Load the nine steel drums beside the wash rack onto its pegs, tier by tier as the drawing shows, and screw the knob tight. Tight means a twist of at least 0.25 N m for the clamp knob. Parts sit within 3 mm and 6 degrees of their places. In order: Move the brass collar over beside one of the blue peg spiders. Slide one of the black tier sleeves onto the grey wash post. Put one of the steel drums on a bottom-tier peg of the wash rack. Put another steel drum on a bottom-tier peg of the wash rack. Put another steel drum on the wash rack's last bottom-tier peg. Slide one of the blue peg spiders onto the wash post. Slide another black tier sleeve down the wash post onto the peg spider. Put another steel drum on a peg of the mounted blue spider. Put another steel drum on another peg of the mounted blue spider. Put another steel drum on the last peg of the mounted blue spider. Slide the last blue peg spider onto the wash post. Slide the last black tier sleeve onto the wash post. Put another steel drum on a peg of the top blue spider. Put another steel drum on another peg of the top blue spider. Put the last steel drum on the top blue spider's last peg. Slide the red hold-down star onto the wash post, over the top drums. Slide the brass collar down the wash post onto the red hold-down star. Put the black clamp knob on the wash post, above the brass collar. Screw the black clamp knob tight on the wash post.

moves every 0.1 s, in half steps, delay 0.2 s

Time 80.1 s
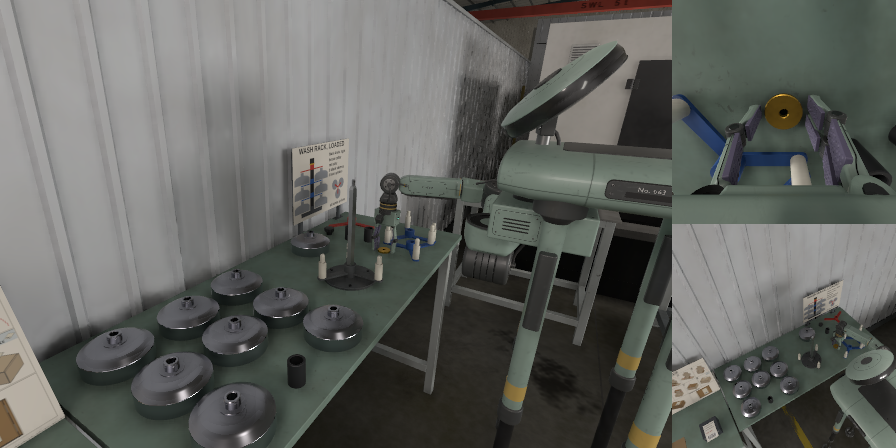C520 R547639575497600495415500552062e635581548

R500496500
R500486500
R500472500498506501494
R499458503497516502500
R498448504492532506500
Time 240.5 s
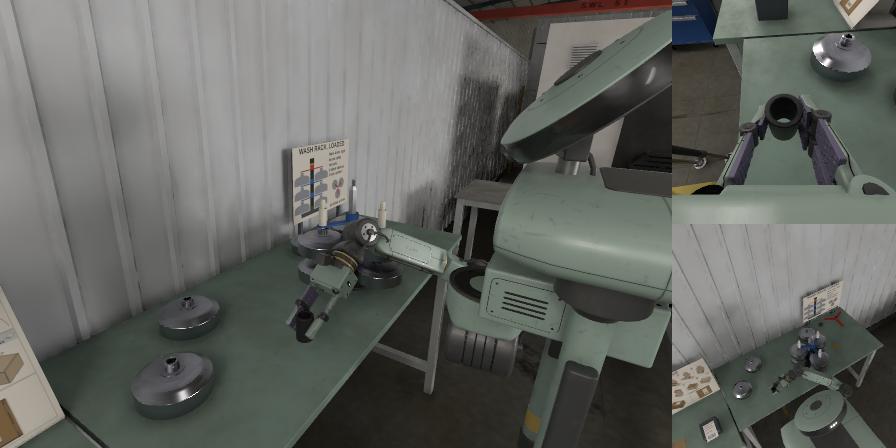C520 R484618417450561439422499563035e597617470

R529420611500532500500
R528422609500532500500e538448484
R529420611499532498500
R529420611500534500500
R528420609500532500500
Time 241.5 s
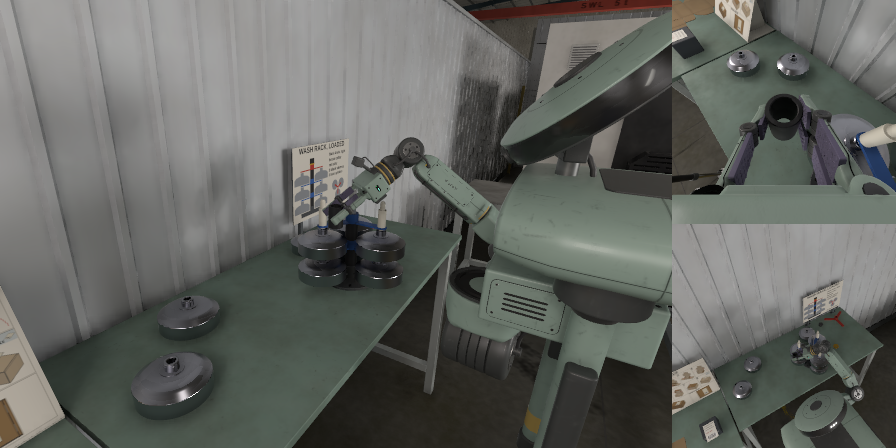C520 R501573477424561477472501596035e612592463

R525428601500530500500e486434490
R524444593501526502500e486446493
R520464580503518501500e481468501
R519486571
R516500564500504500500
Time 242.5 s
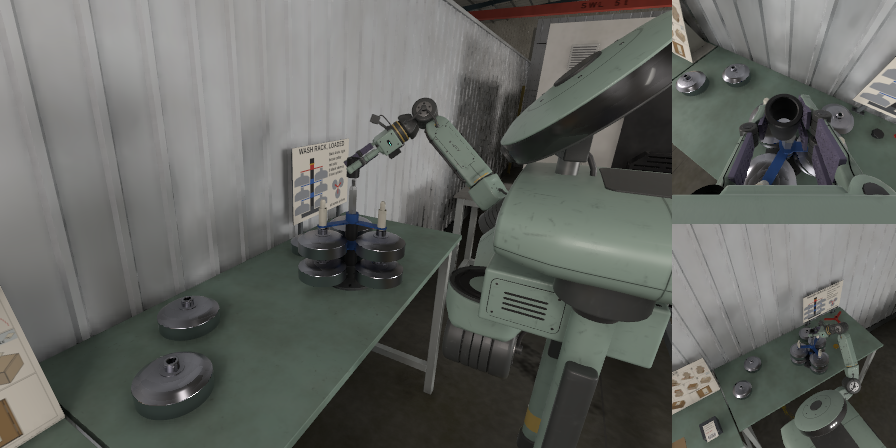C520 R512552519421561501502500600035e603574464

hold
hold
R501510502
R501520502502500499500
R501528502
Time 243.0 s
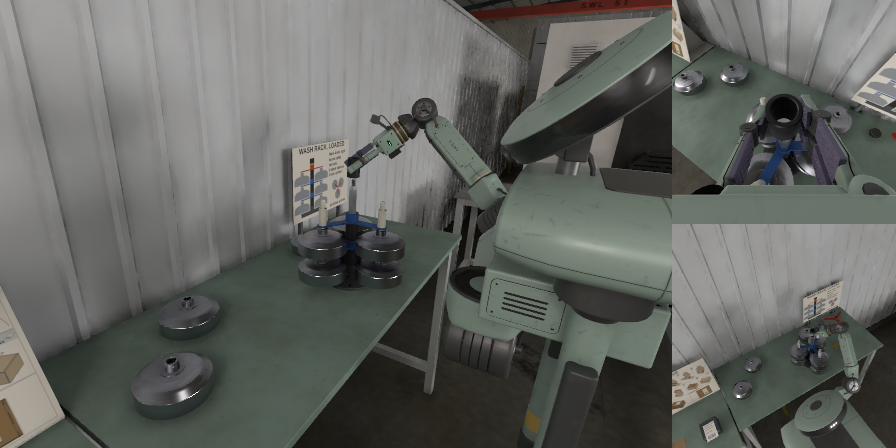C520 R512553520421561502502500600035e603573464

R498532501
R498534501
R500538500
R503540501
R503544501
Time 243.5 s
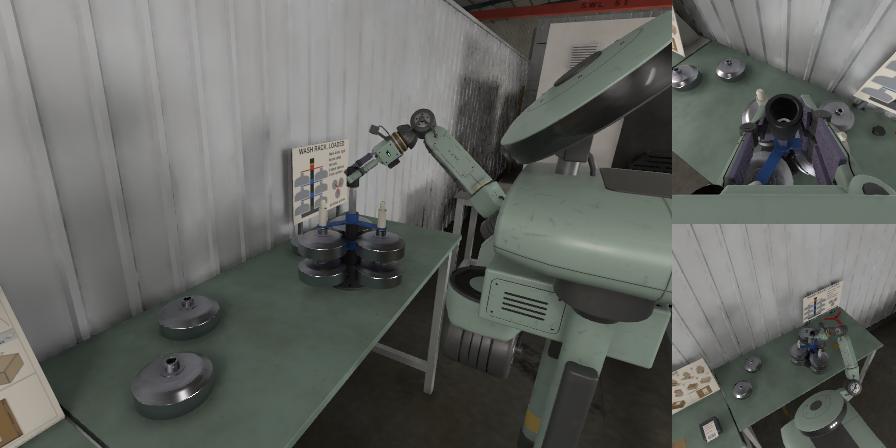C520 R512561520421562502502499600035e605578464

R500556500
R500566500499500498500
R500556500
R500540500
R500528500
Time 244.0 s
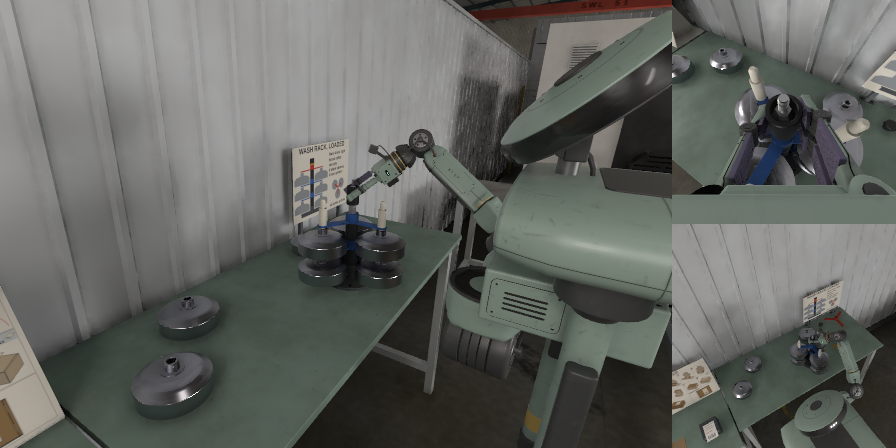C520 R513575521421562502503500600035e610588464

R500520500
R500512500
hold
hold
R500500500500500500500
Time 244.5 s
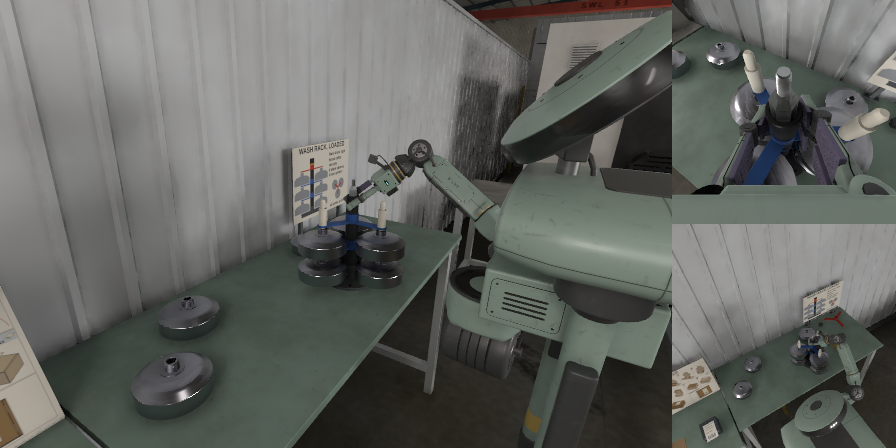C520 R513580521421561502503500600035e612592463

hold
hold
hold
R500500500500500500521
hold
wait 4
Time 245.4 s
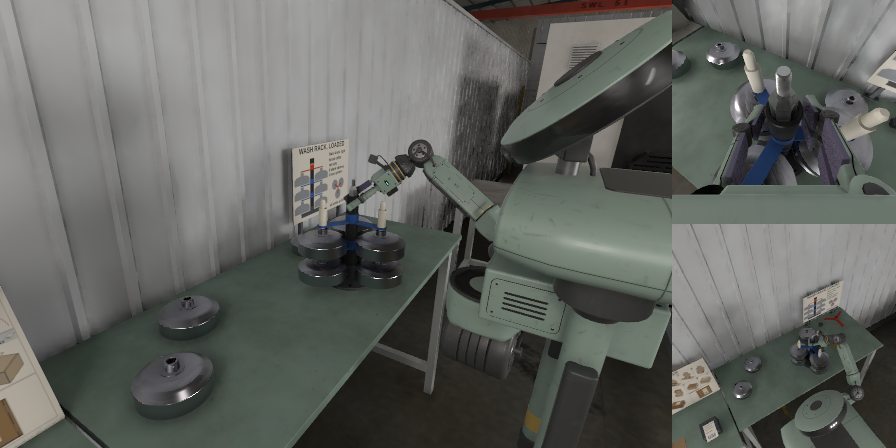C520 R513581521421562502503500600052e612592463

R504498499
R514490500502502503500
R532476500503504508500
R552458499504506509500
R556444501506504508492
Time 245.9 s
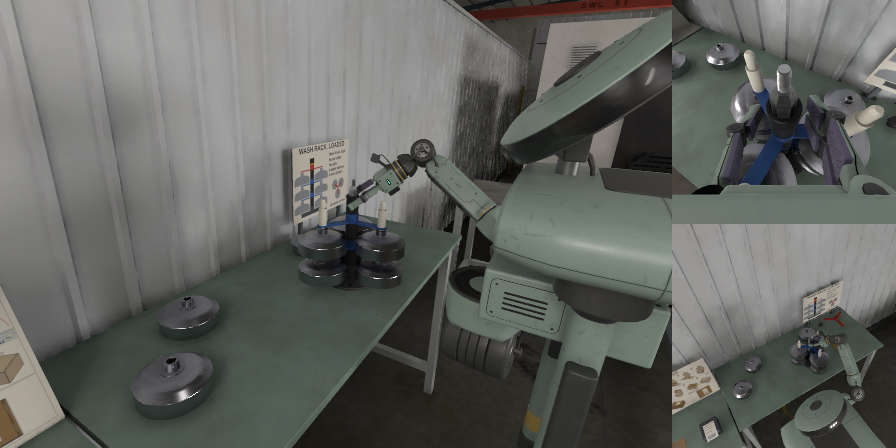C520 R515579521420560504504499600057e613593463

R533436506505500504500
R499428513505494497500
R461416521506488491500
R436406524509486484500
R417406517513484479500
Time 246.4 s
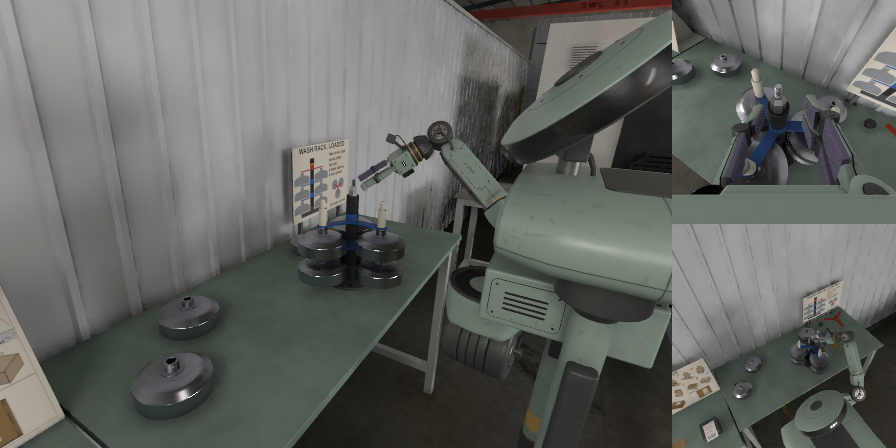C520 R522563522419558506503494600049e614587461

R402418501516482474500
R389446478520478472500
R382476457520476472500
R384506443518478476500
R390522437515478480500
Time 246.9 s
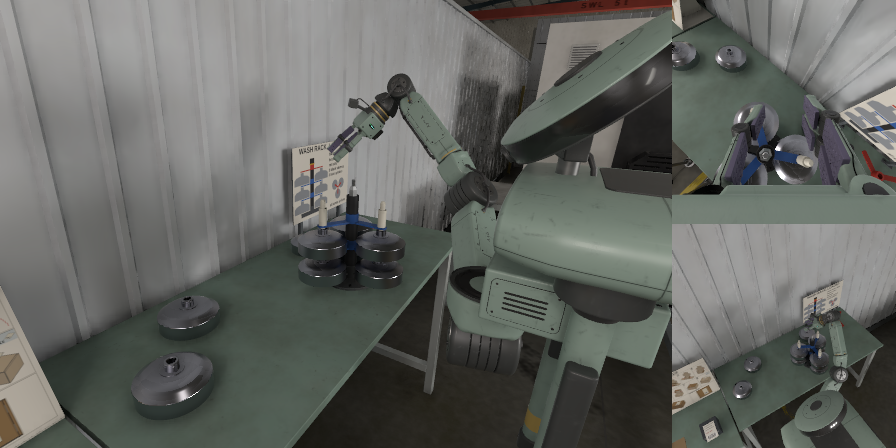C520 R498543522432573500482483597049e580559465

R394532432515476480500
R394538429514476478500
R399544428513476479500
R400548427511476481500
R401554429510476479500
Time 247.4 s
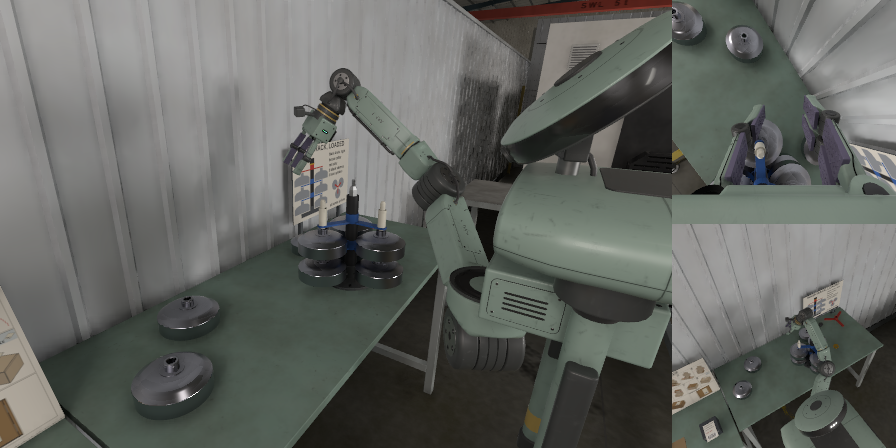C520 R469550504448585498458477588049e560554464

R408558432509476477500
R410568431507476478500
R414574433505478479500
R419580434504480481500
R422584434502482482500
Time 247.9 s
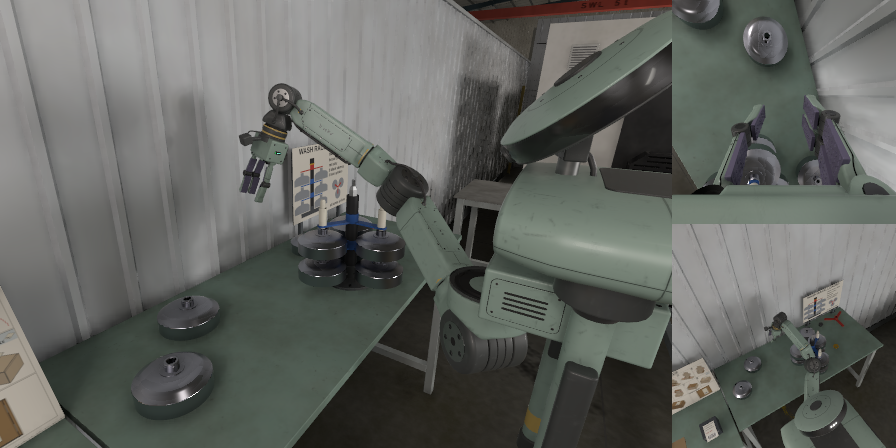C520 R444566486467594495435481574049e538556460

R424588438503484483500
R427588438505484482500
R427588438507484481500
R428588440508486483500
R430588439508486483500
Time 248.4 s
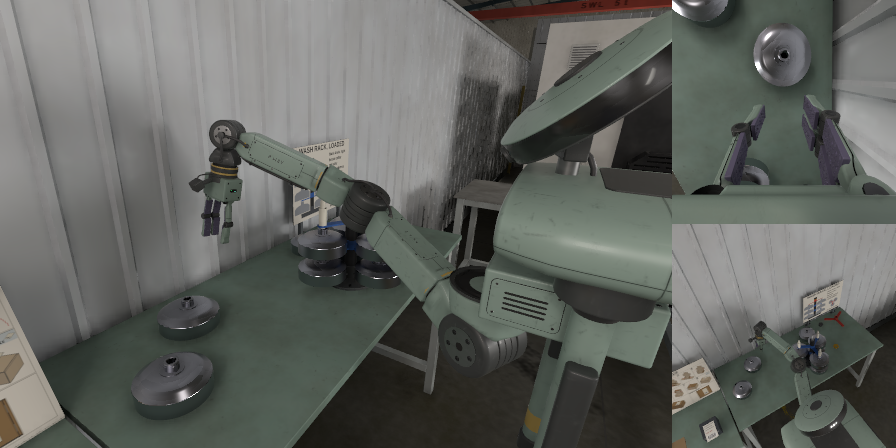C520 R426587470483598494423490563049e516563453

R441578448507488486500
R458568463505492489500
R474556479506496494500
R487544492503498498500
R496530498
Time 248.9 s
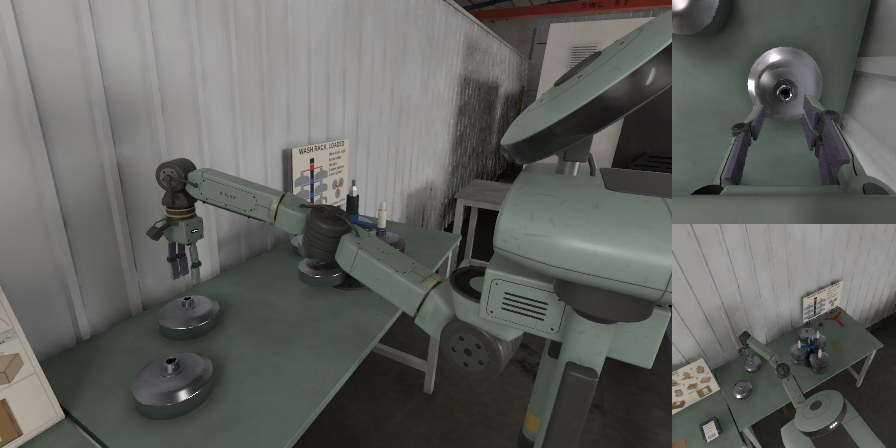C520 R409609456499600499415499553049e495573438

R498516501500500500500
hold
hold
hold
hold
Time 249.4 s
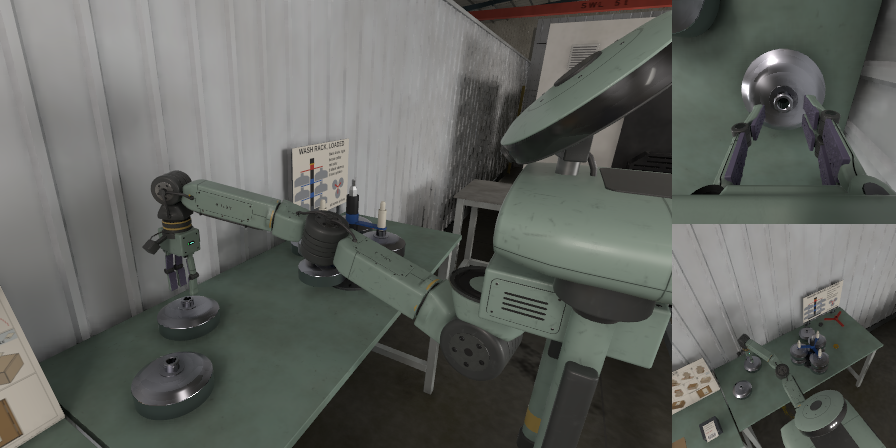C520 R408616455500600500415500552049e494576438

R500508500
R502520499
R502534499
R500540500
R500534500
R500524500
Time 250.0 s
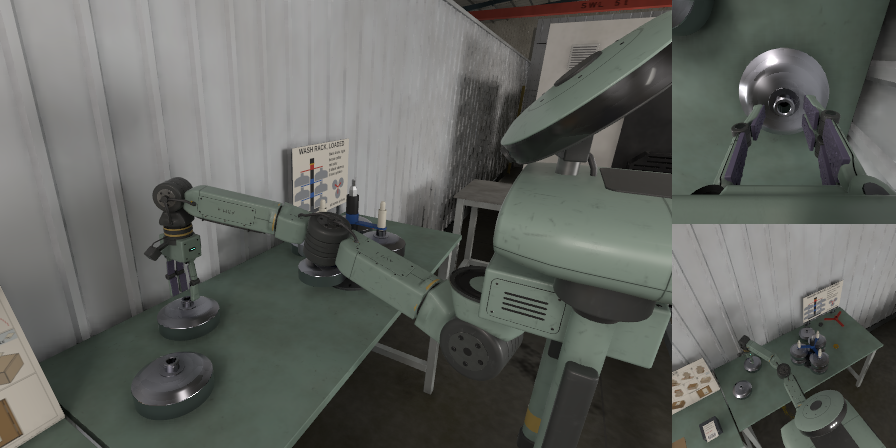C520 R408621455500600500415500552049e495578440

R502514499
hold
R500500500
hold
R500500500499500498467
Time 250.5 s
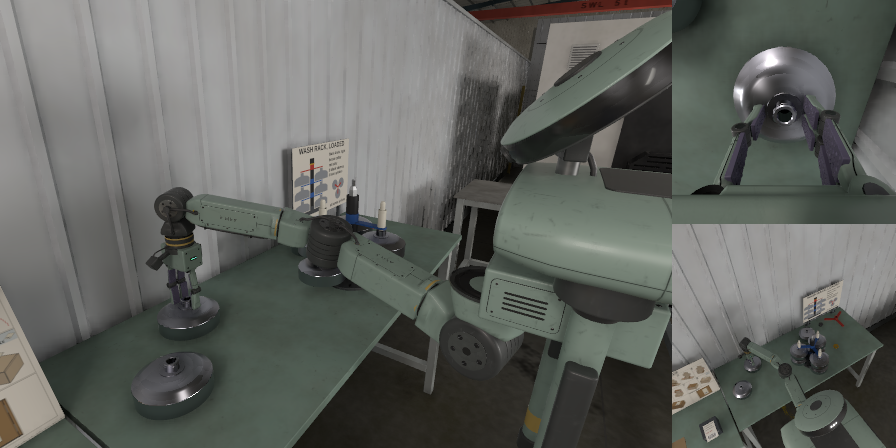C520 R408626455500600500415500552049e496580443

hold
hold
hold
hold
hold
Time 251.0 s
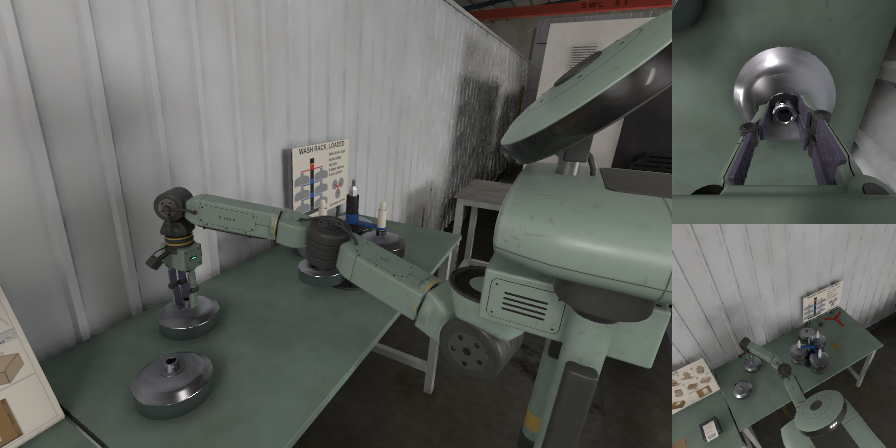C520 R408626455501600500415501552031e496581442

hold
hold
R500500500500492500500
R500500500500478500500
R500500500500466500500
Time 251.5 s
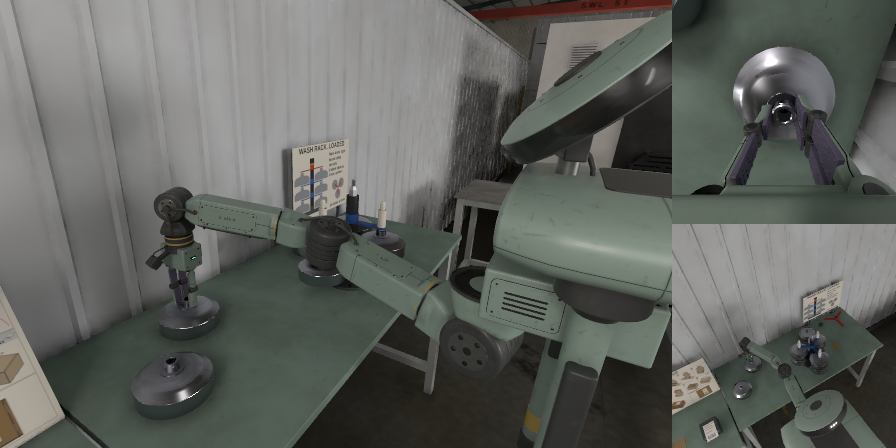C520 R408626455501600500415500553028e496581442

R499500498498460501500
R500498500499468503500
R502496499501486504500
R506492498504496509500
R511486498506498515500
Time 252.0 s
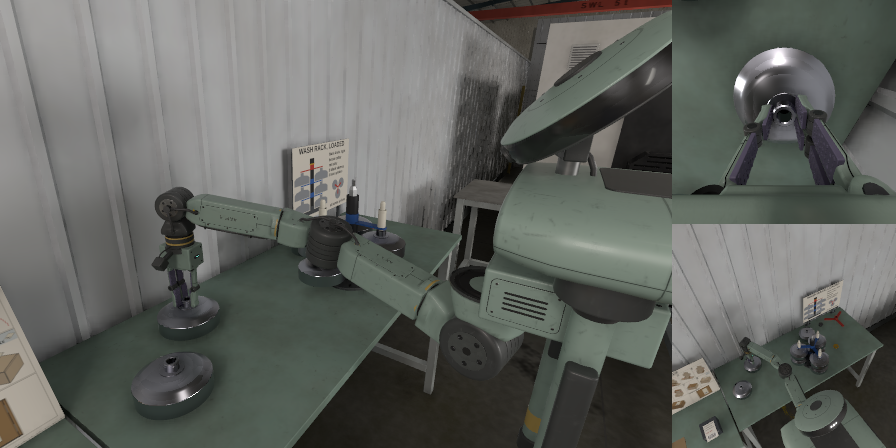C520 R408626455499600500404499529028e496581443

R518480498507500522500
R521476495508500530500
R527474494509500535500
R527470494510500532500
R524472493509500528500
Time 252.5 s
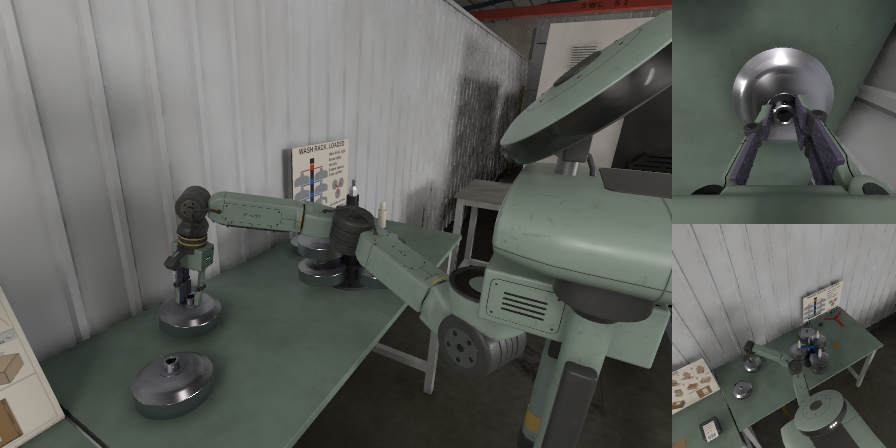C520 R411623453481598506406481528028e509578455

R520474494506500523500
R515470494504500517500
R509460496502500511500
R503456498
R502458499
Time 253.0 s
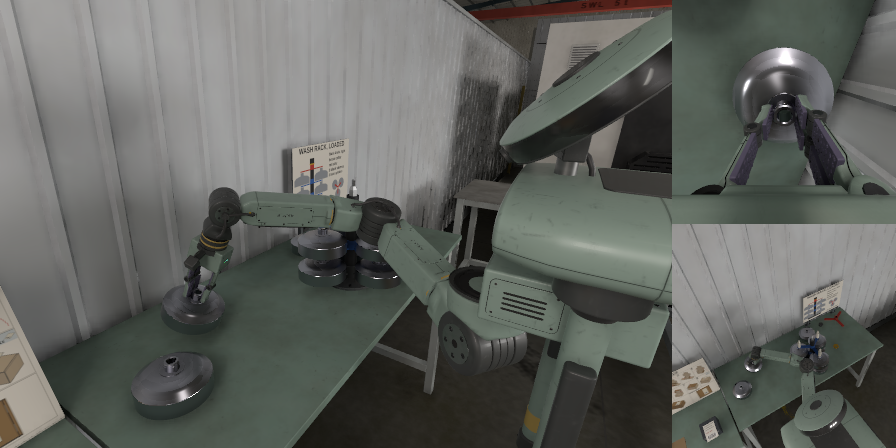C520 R416619452463592511412461526028e526576465

R502468499
R502478499501500504500
hold
hold
hold
